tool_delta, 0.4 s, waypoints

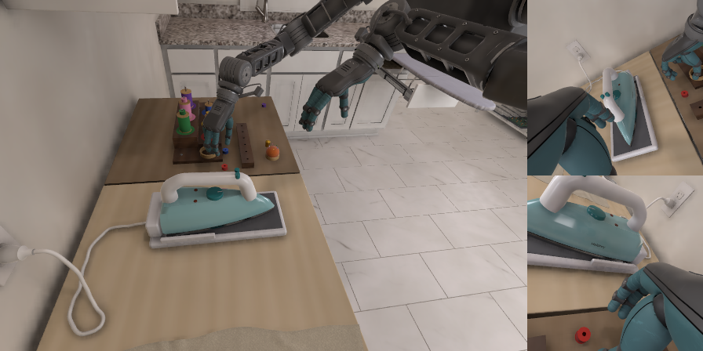R -102 488 654, 0 100 0, -51 0 -86, 45, tips 16 17 124, 24 77 125, 6 77 125, -10 40 66. L 166 313 554, 0 100 0, 91 0 41, 96, tips 15 12 123, 21 -106 124, 4 -106 125, -13 -107 122. Base. Camera 567, 4 68 73, 100 -6 0

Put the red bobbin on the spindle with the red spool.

R516507545500500500501t500500500m500500500r500500499 L500500500 B500500500
